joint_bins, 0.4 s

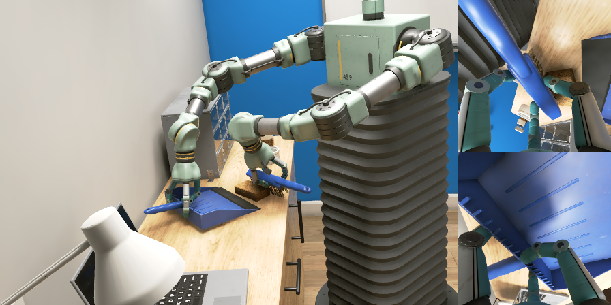R joints 81 33 -107 66 -108 65 79, 634 -257 833, 18 8 -98, -46 89 -1, 70, tips 0 -58 147, -12 -7 115, -52 26 146. L joints 72 -6 -91 68 -110 100 48, 381 -146 875, -45 -14 -88, 88 8 -46, 58, tips 0 26 148, 38 -20 146, -37 -22 147. Torso joints 412. Camera 1325 1053 1542, -52 -78 -35, -80 59 -13

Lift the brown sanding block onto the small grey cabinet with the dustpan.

128 128 128 128 128 128 128 130 128 128 128 128 128 128 128 128 128 134 128 130 128 131 133 126 78 128 128 128 128 128 128 128 128 128 128
